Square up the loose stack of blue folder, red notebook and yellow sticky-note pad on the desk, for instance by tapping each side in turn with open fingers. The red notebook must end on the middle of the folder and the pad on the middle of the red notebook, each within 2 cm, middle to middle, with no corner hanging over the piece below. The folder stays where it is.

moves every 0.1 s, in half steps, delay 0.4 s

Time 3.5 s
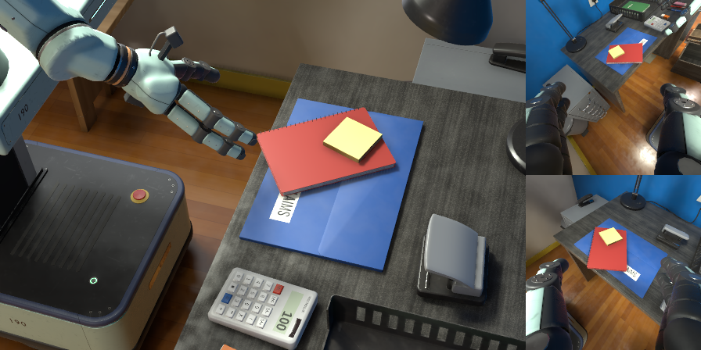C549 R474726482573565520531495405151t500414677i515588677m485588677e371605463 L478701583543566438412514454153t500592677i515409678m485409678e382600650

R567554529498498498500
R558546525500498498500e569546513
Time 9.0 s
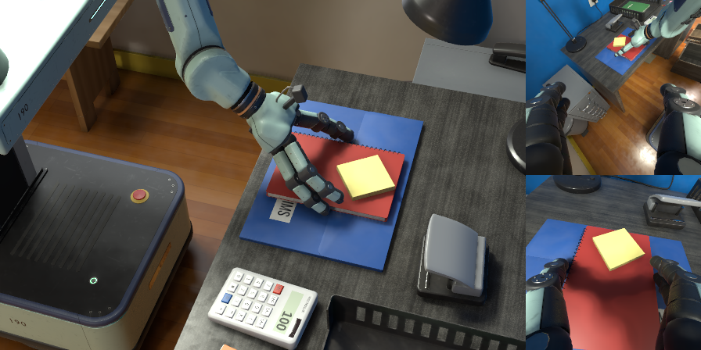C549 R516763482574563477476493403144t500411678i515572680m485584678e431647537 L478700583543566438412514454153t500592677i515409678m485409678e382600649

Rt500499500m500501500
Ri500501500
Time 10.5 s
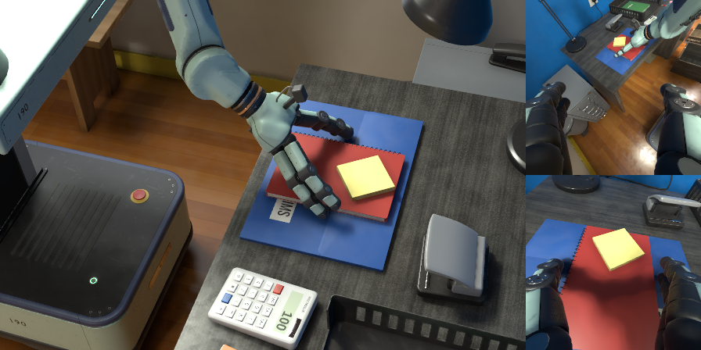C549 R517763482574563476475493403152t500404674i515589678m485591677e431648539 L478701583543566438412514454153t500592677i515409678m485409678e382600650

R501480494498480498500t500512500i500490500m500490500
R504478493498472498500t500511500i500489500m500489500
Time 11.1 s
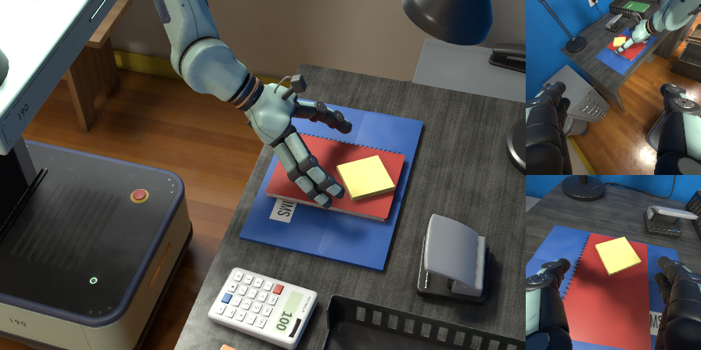C549 R517756482576562482483492402144t500416677i515582678m485584678e429644538 L478701583543566438412514454153t500592677i515409678m485409678e382600650

R523496480498466498500t500506500i500490500m500489500
R523500480500466498500t500507500i500495500m500495500
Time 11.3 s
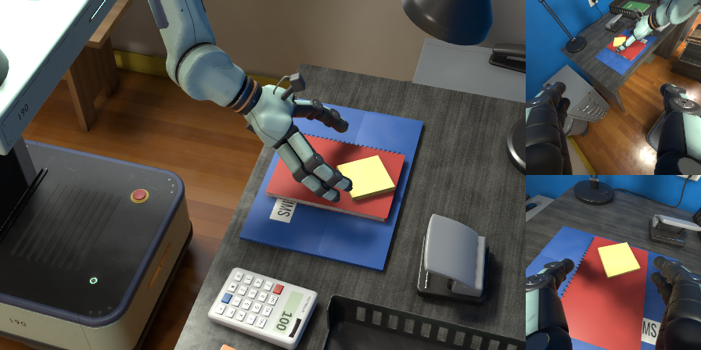C549 R517754482578562490494491401131t500423677i515576678m485578678e429641531 L478700583543566438412514454153t500592677i515409678m485409678e382600650

R518502482500470498500t500508500i500496500m500495500
R514502485500476500500t500508500m500496500
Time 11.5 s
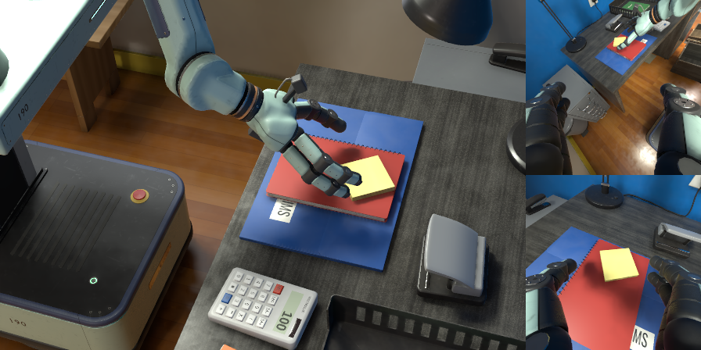C549 R519752480579561500507491401121t500427677i515569678m485572678e430639522 L478700583543566438412514454153t500592677i515409678m485409678e382600650

R510502494500486500500t500498500i500497500
Rt500501500i500494500m500493500
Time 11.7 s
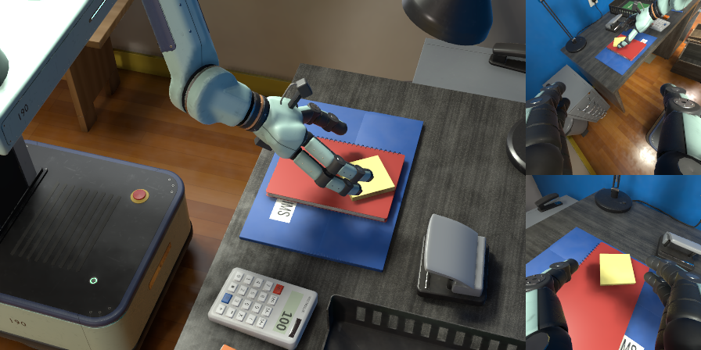C549 R522751479579561509519490402112t500430677i515563678m485565678e432639514 L478700583543566438412514454153t500592677i515409678m485409678e382600650

R500500498500498500500t500499500i500499500m500499500
Rt500505500i500501500
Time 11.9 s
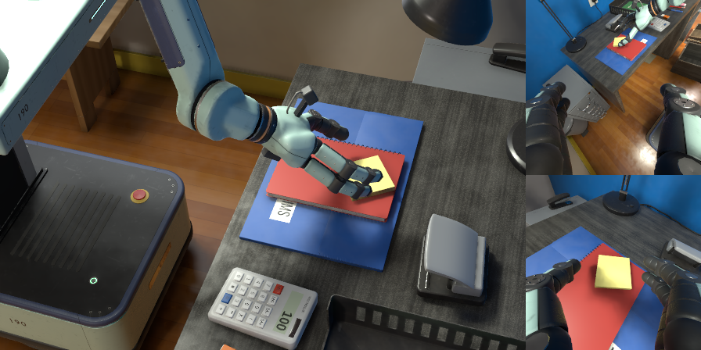C549 R524752477578560518530490405105t500434677i515561678m485563678e433640506 L478700583543566438412514454153t500592677i515409678m485409678e382600650

R500500500
hold
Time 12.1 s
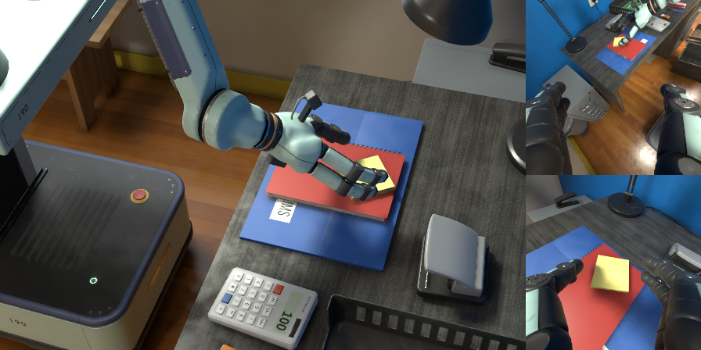C549 R525752476577560522535489407100t500437677i515559678m485560678e433641503 L478700583543566438412514454153t500592677i515409678m485409678e382600650

hold
R510514502
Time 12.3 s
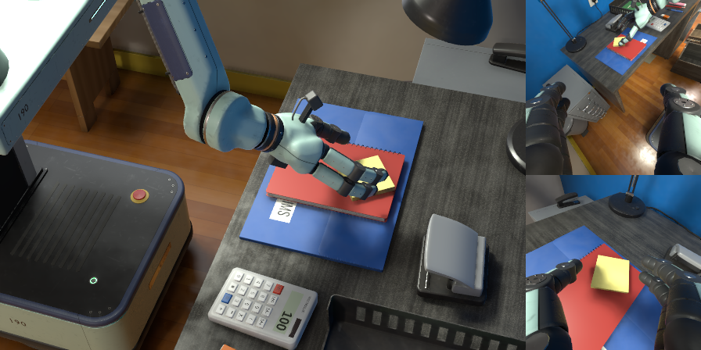C549 R525752476576560523536489407098t500436677i515556678m485557678e434642502 L478701583543566438412514454153t500592677i515409678m485409678e382600650

R519528506
R517534506
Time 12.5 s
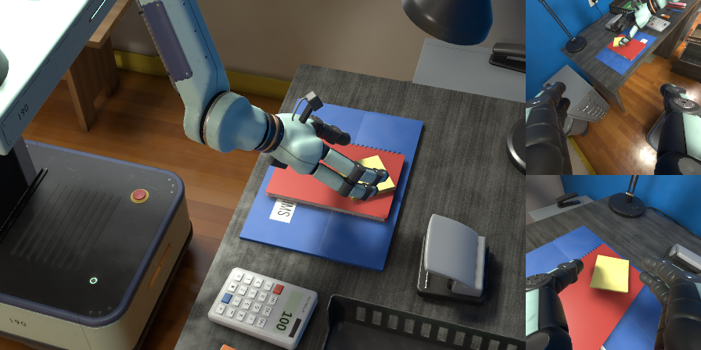C549 R525752476576560523536489407097t500439677i515558678m485558678e434642502 L478701583543566438412514454153t500592677i515409678m485409678e382600650

R510530502
R504522499
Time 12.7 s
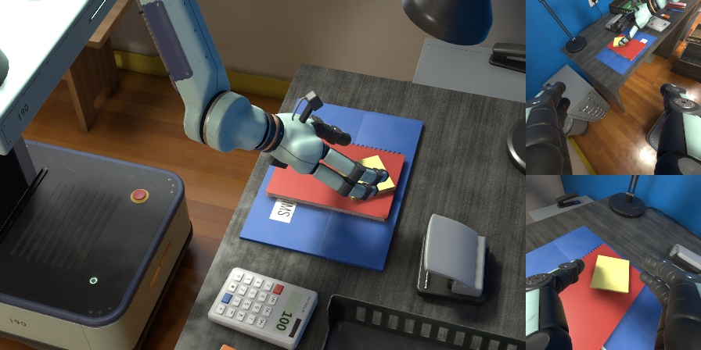C549 R525752476576560523536489407096t500440677i515558678m485558678e434642502 L478701583543566438412514454153t500592677i515409678m485409678e382600650

R502518500502500498500
hold
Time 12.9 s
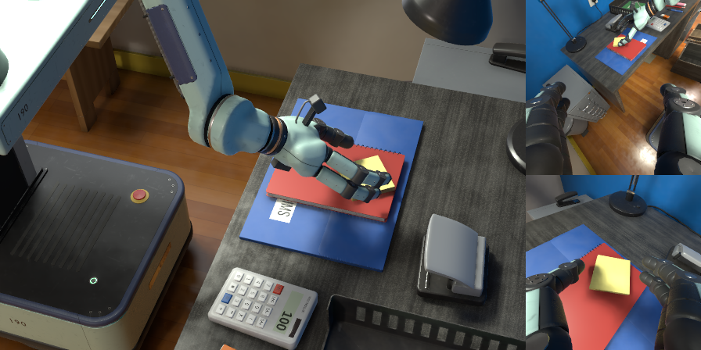C549 R527755477576560523536490407096t500440677i515558678m485559678e435644502 L478700583543566438412514454153t500592677i515409678m485409678e382600650

hold
hold
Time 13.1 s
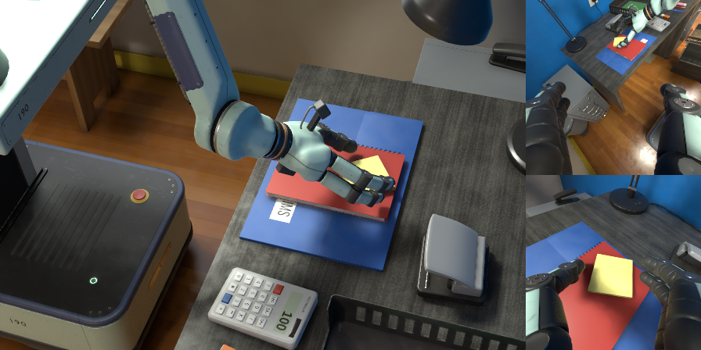C549 R528758477576560523536490407096t500440677i515558678m485559678e437647502 L478701583543566438412514454153t500592677i515409678m485409678e382600650

R498502500496498501500i500498500m500498500
R498498500492498498500t500503500i500495500m500494500
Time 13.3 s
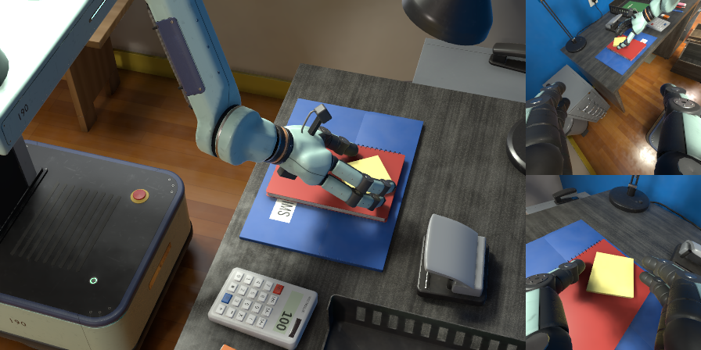C549 R528760477576560523536490407096t500440677i515558678m485559678e438649502 L478700583543566438412514454153t500592677i515409678m485409678e382600650

R498498500494498499500t500507500i500492500m500491500
Rt500510500i500489500m500489500
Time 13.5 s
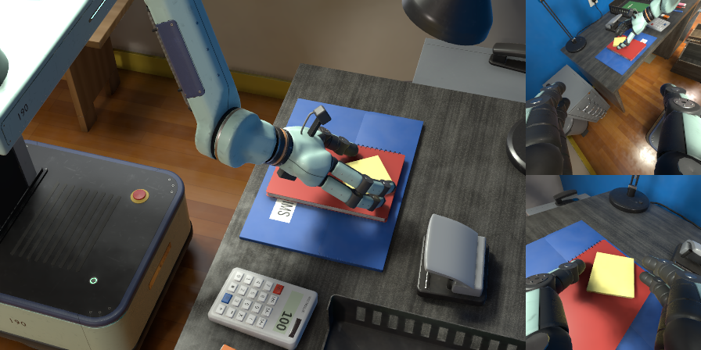C549 R528760477577559524536491407096t500440677i515558678m485559678e438649501 L478700583543566438412514454153t500592677i515409678m485409678e382600650

Rt500510500i500489500m500489500
R500500500t500508500i500495500m500495500
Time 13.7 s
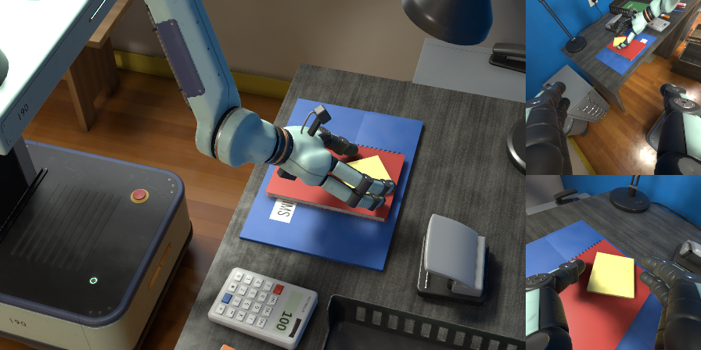C549 R528760477577560524537489408095t500440677i515558678m485558678e438649501 L478701583543566438412514454153t500592677i515409678m485409678e382600650

Rt500504500i500495500m500495500
Rt500505500m500499500
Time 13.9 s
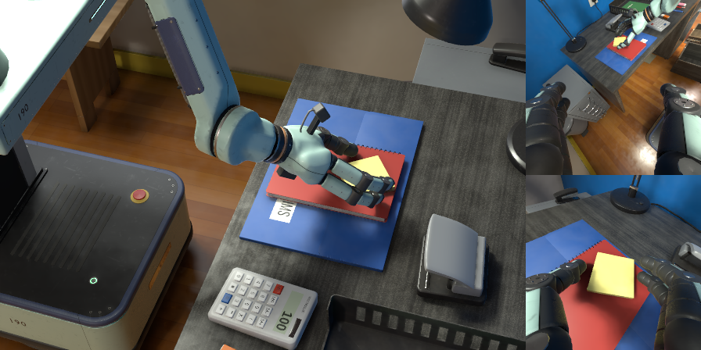C549 R528760477577560523537488408087t500444677i515553678m485553678e437649502 L478701583543566438412514454153t500592677i515409678m485409678e382600650

Rt500502500i500498500m500498500
Rt500505499i500497500m500496500
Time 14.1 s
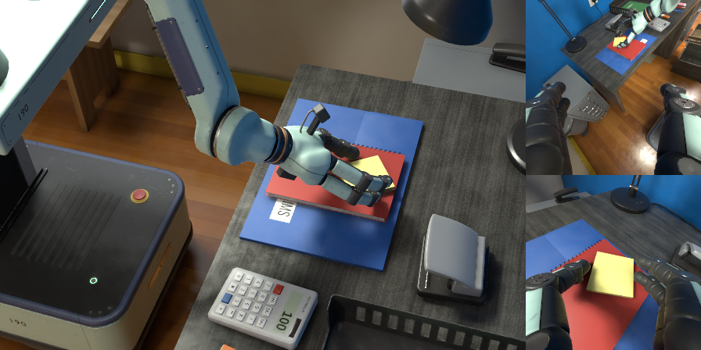C549 R528760477577560523538488408074t500450677i515546678m485546678e437649502 L478701583543566438412514454153t500592677i515409678m485409678e382600650

Rt500507498i500495499m500493499
Rt500507499
R495500503500508500500t500508499i500494499m500490499
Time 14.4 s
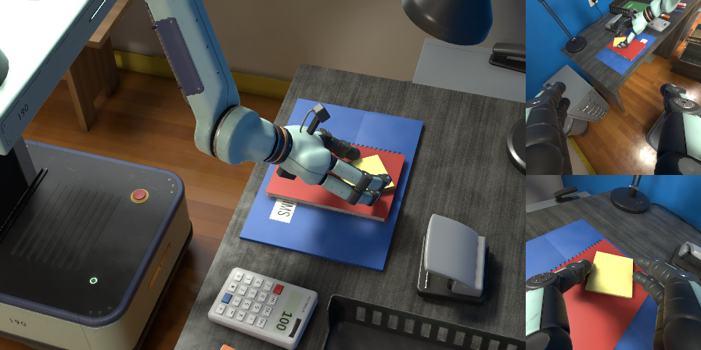C549 R528760477577560523537488408070t500452677i515544678m485546678e437649502 L478700583543566438412514454153t500592677i515409678m485409678e382600650

R490500506500516500500t500507499
R483500511500524500500t500505499i500498500m500491499
R479500512500530500500t500504500i500501501m500493500
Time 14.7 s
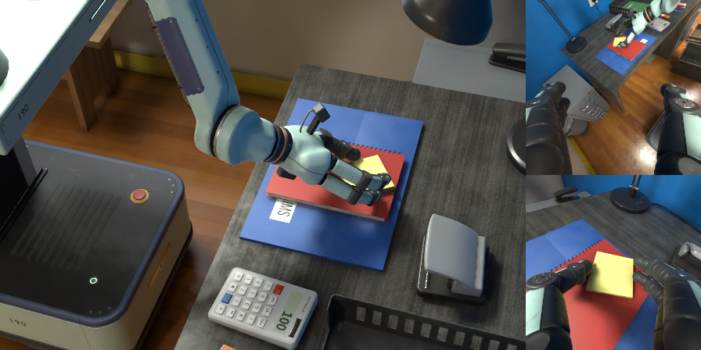C549 R528760477577560523537488408069t500453677i515543678m485546678e437649502 L478700583543566438412514454153t500592677i515409678m485409678e382600650

R479500514500532500500t500502500i500503501m500494500
R478500516500534500500t500502500
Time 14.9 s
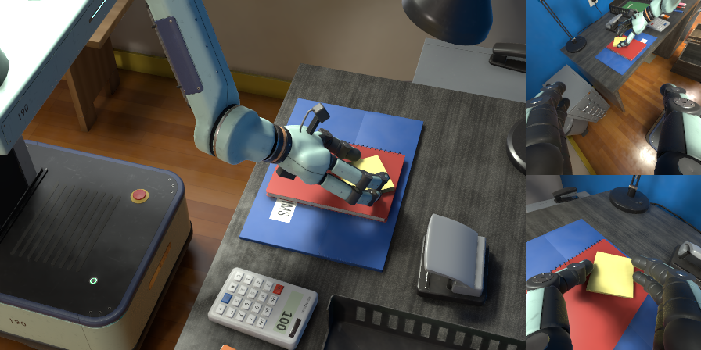C549 R528760477577560522536488407065t500455676i515539677m485546678e437648503 L478701583543566438412514454153t500592677i515409678m485409678e382600650

R479502514498534502500t500501500i500503500m500495500
R479502514498534502500
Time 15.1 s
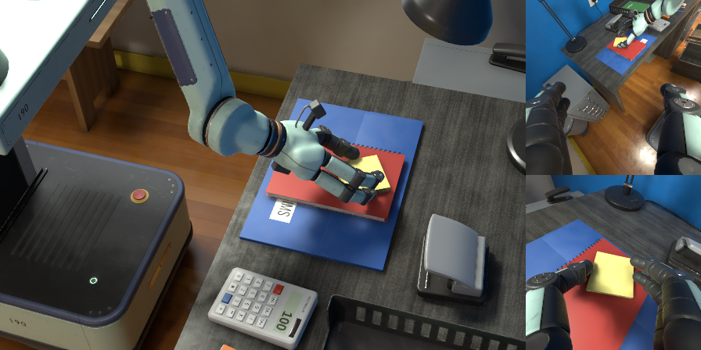C549 R526760478579560515528488405064t500455676i515537677m485546678e437647508 L478701583543566438412514454153t500592677i515409678m485409678e382600650

R479502514500534500500
R479502512500532500500t500503500m500494499e479516587
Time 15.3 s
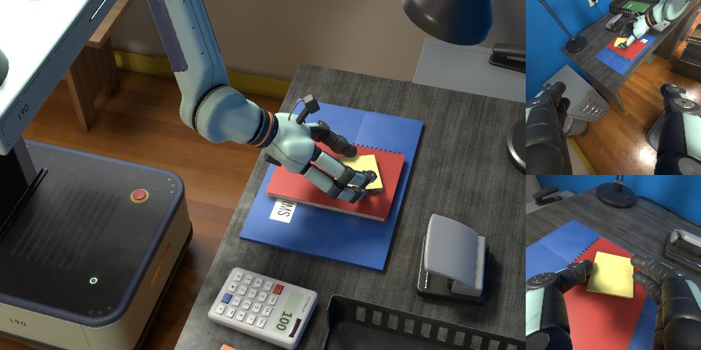C549 R524759479580560506517488402065t500454677i515538678m485546678e435646515 L478701583543566438412514454153t500592677i515409678m485409678e382600649

R483502511498526500500t500504500i500498500m500493499e480522582
R488502508498520500500t500505500e483522566
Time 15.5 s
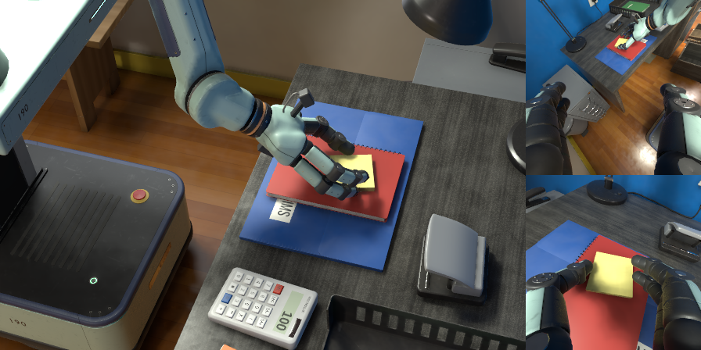C549 R522759480580560496505488401066t500454677i515540678m485545678e434646524 L478701583543566438412514454153t500592677i515409678m485409678e382600649

R493502505e489512541
R498502502m500494499e496508518
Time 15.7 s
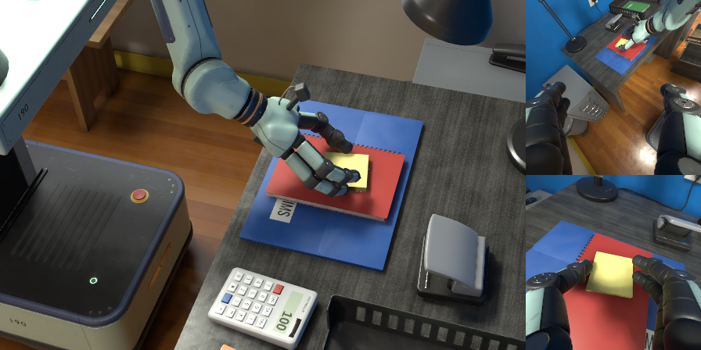C549 R519759482579560487492488401067t500454677i515541678m485545679e432646533 L478701583543566438412514454153t500592677i515409678m485409678e382600649

Rt500503499i500500499m500495499
Rt500502500i500501500
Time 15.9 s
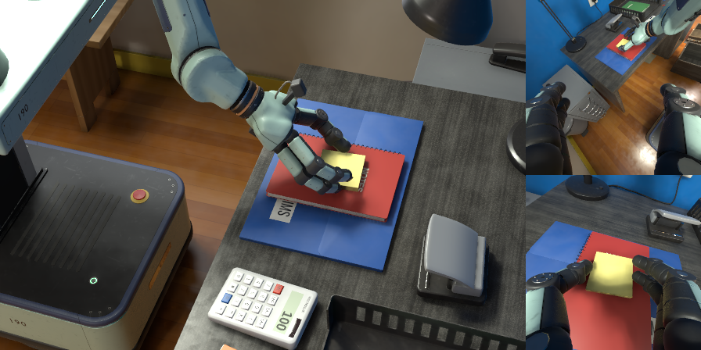C549 R517759483577560479483488402067t500454677i515541678m485545678e430648541 L478701583543566438412514454153t500592677i515409678m485409678e382600649

Rt500501500m500497500
Rt500501500m500499500
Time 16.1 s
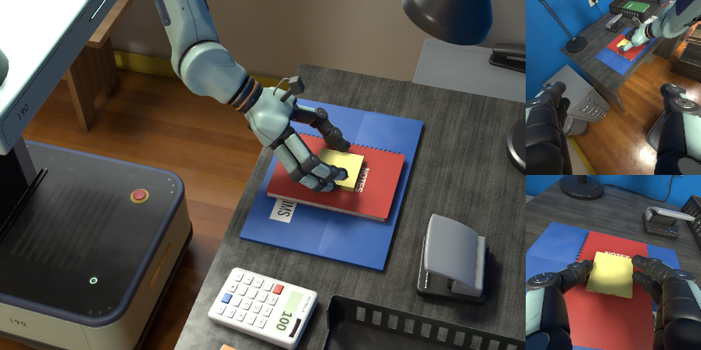C549 R516759483576560476479488403066t500454677i515540678m485545678e429650545 L478700583543566438412514454153t500592677i515409678m485409678e382600649

Rt500501500m500501500
Rt500499500
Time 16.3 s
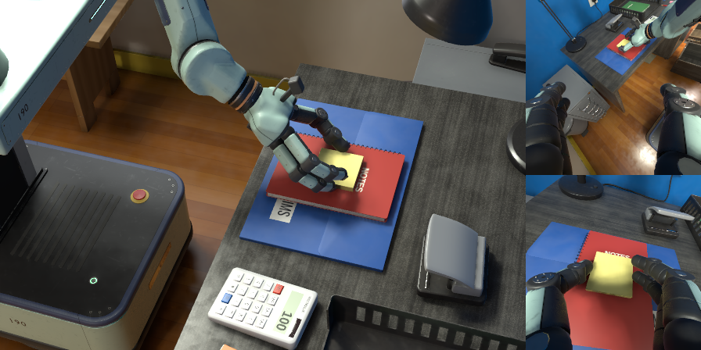C549 R516759483576560475478488403066t500454677i515539678m485545678e429650546 L478701583543566438412514454153t500592677i515409678m485409678e382600650

Ri500501500m500501500
Rt500498500i500502500m500501500
Rt500497500i500504500m500503500
Rt500493500i500509500m500507500
Rt500490500i500511500m500507500
Rt500490500m500504500
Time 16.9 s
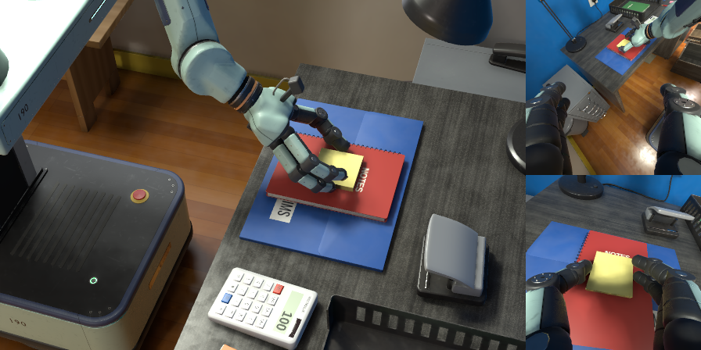C549 R516760483576560475478487403069t500452677i515540678m485547678e429650546 L478701583543566438412514454153t500592677i515409678m485409678e382600650

hold
Rt500495499
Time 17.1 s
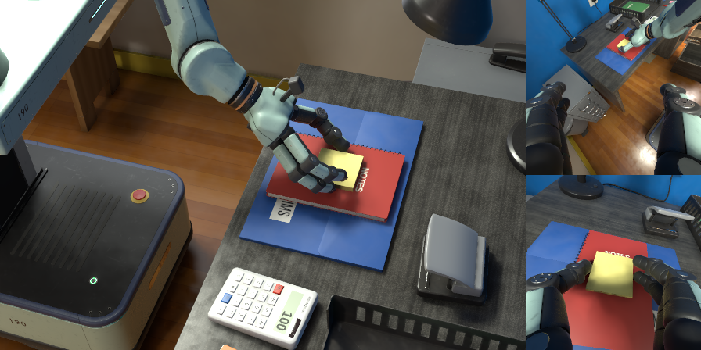C549 R516760483576560475478487403071t500451677i515542678m485548678e429650546 L478701583543566438412514454153t500592677i515409678m485409678e382600650

R500498500t500494499i500504500m500503500
R500486500t500494499i500504500e494498511
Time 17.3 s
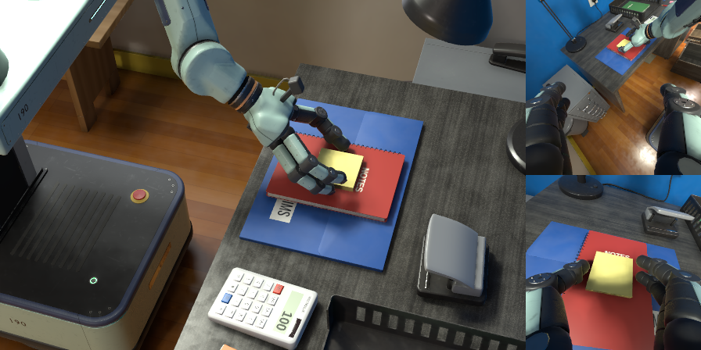C549 R516760483576560475478487403082t500446677i515549678m485553678e429650546 L478700583543566438412514454153t500592677i515409678m485409678e382600650

R500470500t500496500m500503500e486490517
R492454500502498500500i500506500m500505500e478476516
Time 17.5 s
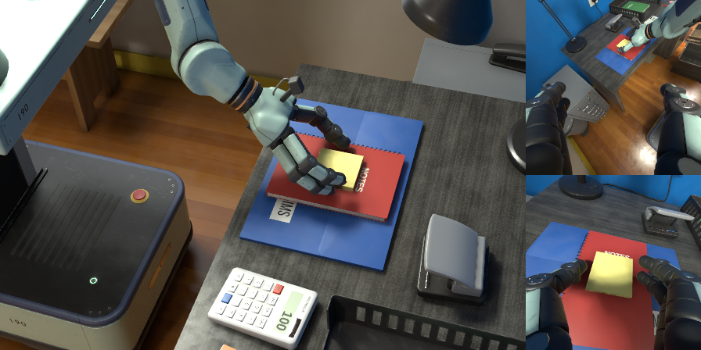C549 R516759483576560475478488403087t500443677i515552678m485553678e429650546 L478700583543566438412514454153t500592677i515409678m485409678e382600650

R482442498503494503500t500496501i500508500m500508500e473464512
R464436498503492503500t500494501i500511500m500511500e465448502
